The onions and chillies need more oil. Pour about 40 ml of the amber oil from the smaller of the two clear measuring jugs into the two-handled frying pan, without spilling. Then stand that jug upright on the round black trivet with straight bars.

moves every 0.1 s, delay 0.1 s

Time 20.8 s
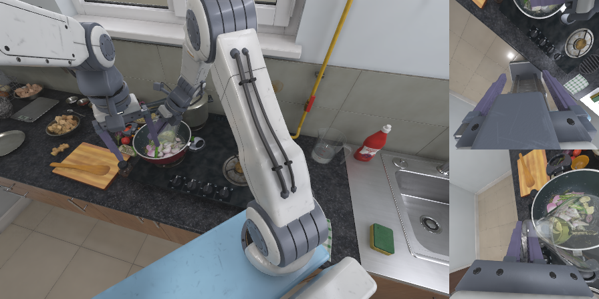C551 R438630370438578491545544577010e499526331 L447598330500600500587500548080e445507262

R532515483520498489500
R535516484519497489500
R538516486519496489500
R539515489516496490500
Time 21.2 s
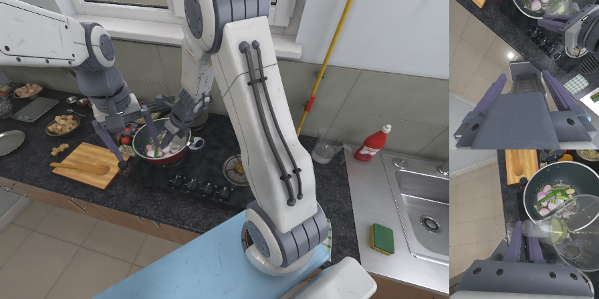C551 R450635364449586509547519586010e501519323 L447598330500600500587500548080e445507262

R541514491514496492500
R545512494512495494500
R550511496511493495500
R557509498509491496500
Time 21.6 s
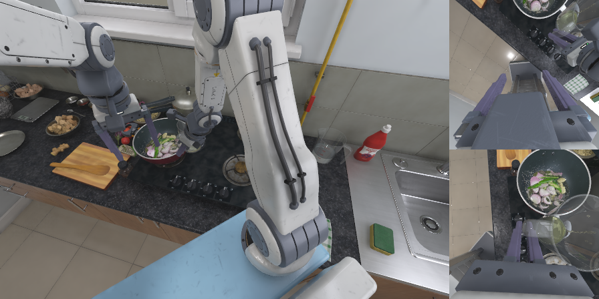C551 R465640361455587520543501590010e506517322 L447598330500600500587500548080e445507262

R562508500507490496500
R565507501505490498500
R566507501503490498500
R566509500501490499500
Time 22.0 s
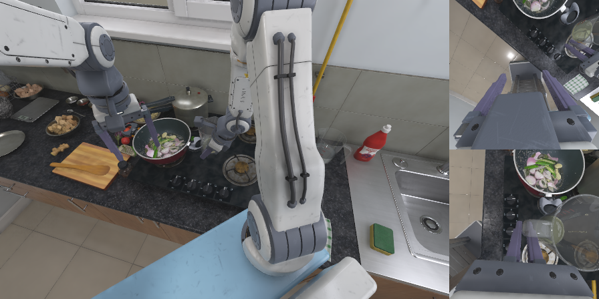C551 R487643361455587520532494595010e519517326 L447598330500600500587500548080e445507262

R566511498501489499500
R565514495500489500500
R565515493500489500500
R564517490500489499500
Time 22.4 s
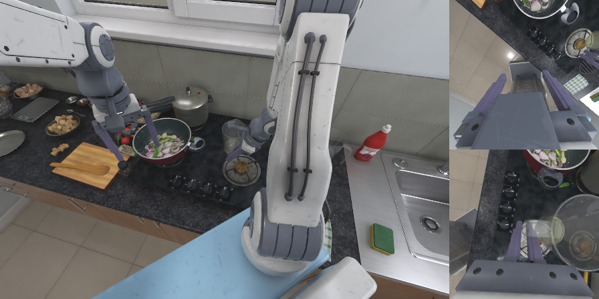C551 R510647360453587514519494598010e536521331 L447598330500600500587500548080e445507262

R563518488500489499500
R563519486500489499500
R562519484500489499500
R562519482501489499500
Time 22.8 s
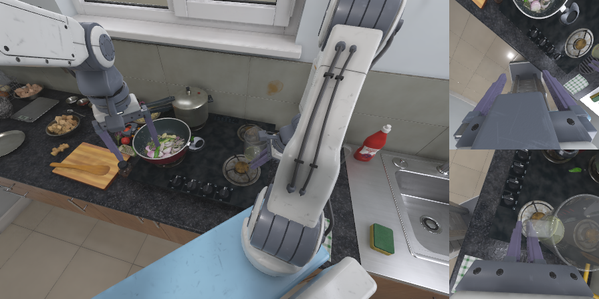C551 R532654355451587508505494600010e553528332 L447598330500600500587500548080e445507262

R562519480501488499500
R561520479500488500500
R561521479500487499500
R559525480500487499500
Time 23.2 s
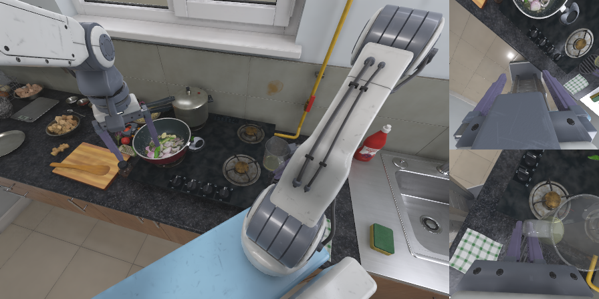C551 R554661347451587501491493599010e569536329 L447598330500600500587500548080e445507262

R557529481500487499500
R550537484500487500500
R542544488500487499500
R529547493500489499500
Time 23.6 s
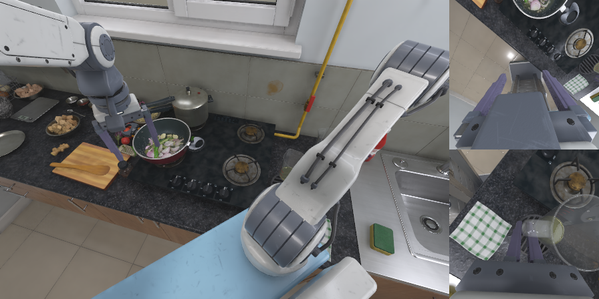C551 R572673341451587493475494597010e582549327 L447598330500600500587500548080e445507262

R517546497500492499500
R508540500
R503533501501498500500
R501523501501499500500
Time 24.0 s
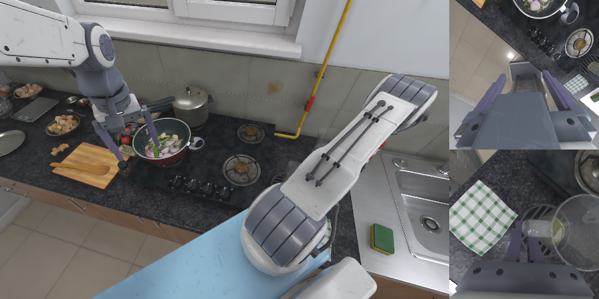C551 R576688340452587489468494595010e587564330 L447598330500600500587500548080e445507262

R501515500
hold
R500503500
hold
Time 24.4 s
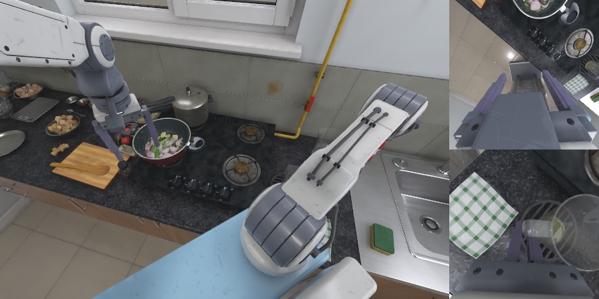C551 R577692340452587490468494594010e587567330 L447598330500600500587500548080e445507262

hold
hold
R499500500500500500516
hold
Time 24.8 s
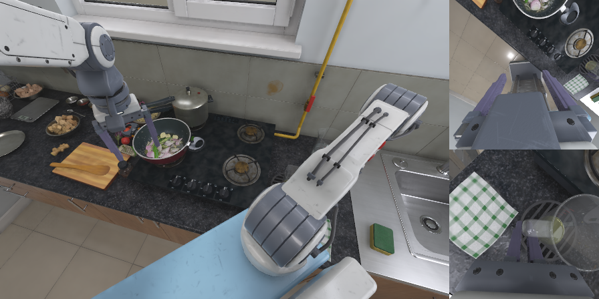C551 R577692340452587490468494594021e587567330 L447598330500600500587500548080e445507262

hold
R500500500
hold
R502497501
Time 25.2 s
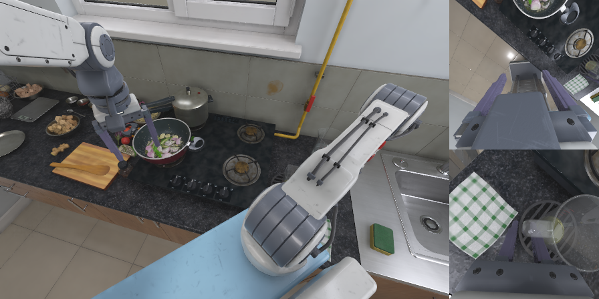C551 R576692340452587490468494594026e587567330 L447598330500600500587500548080e445507262

R505492501
R510482502
R515472503
R520461505
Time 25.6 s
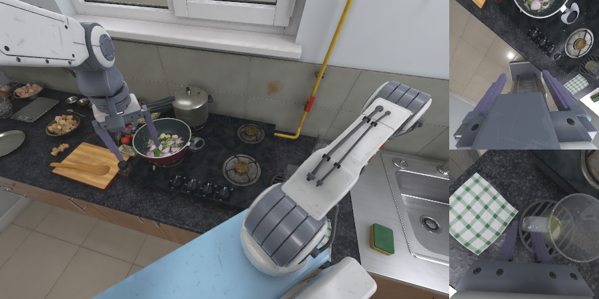C551 R579687340452587490468494594026e587563329 L447598330500600500587500548080e445507262

R522453505
R522447505
R520445504
R516450504
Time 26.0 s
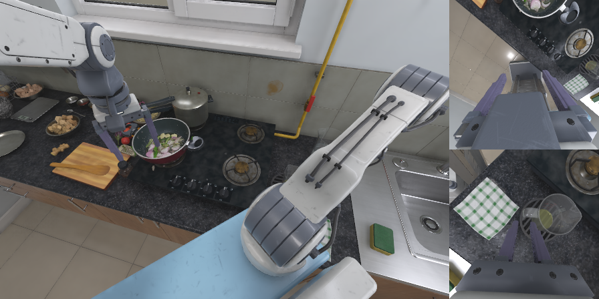C551 R587669342453587490468493594026e585552325 L447598330500600500587500548080e445507262

R512458503500500500540
R507471502500500500540
R504482500500500500540
R502491500499500501522
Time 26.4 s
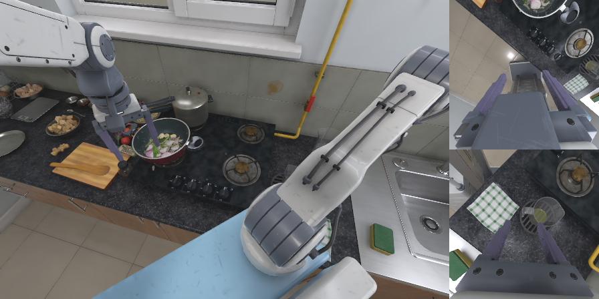C551 R590657343453588490468493594067e583545322 L447598330500600500587500548080e445507262

hold
hold
hold
hold
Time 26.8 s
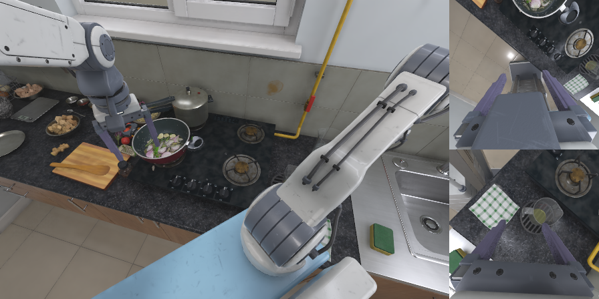C551 R591656343452587489468494595080e583545322 L447598330500600500587500548080e445507262

hold
hold
hold
hold
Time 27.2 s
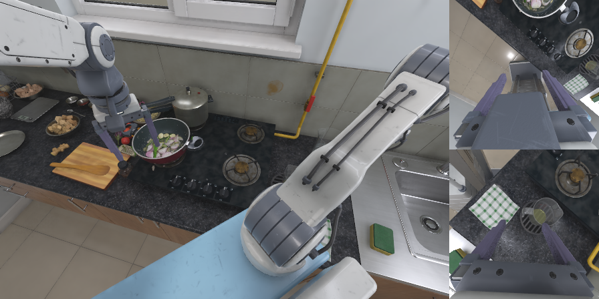C551 R590656343452587489468494595080e583545322 L447598330500600500587500548080e445507262

hold
hold
hold
hold
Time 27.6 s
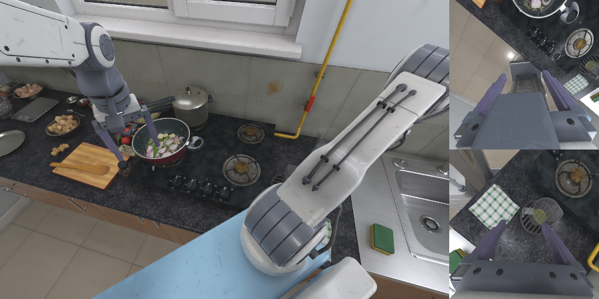C551 R590656343452587489468494595080e583545322 L447598330500600500587500548080e445507262

hold
hold
hold
hold
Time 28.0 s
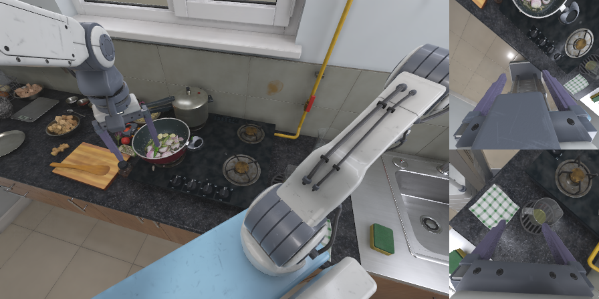C551 R590656343452587489468494595080e583545322 L447598330500600500587500548080e445507262

hold
hold
hold
hold
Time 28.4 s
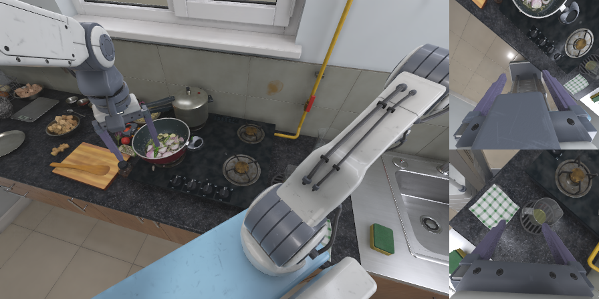C551 R590656343452587489468494595080e583545322 L447598330500600500587500548080e445507262

done
